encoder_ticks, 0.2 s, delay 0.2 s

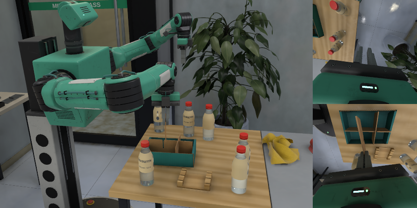R joints 102 29 -96 117 -81 91 -16, 464 -80 974, 0 -10 -99, 97 22 -3, 2. L joints 99 70 -70 114 106 -115 49, 464 385 1120, 0 0 -100, -2 100 0, 15. Torso joints 577. Base. Camera 724 -1222 1493, -23 91 -35, 97 24 -4
3213,2379,953,3381,1129,3081,1865,2,3178,2840,1257,3340,3252,740,2605,15,577,0,0,2048

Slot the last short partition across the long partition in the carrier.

3224,2347,935,3409,1137,3060,2056,0,3190,2841,1242,3341,3255,745,2604,15,577,0,0,2048
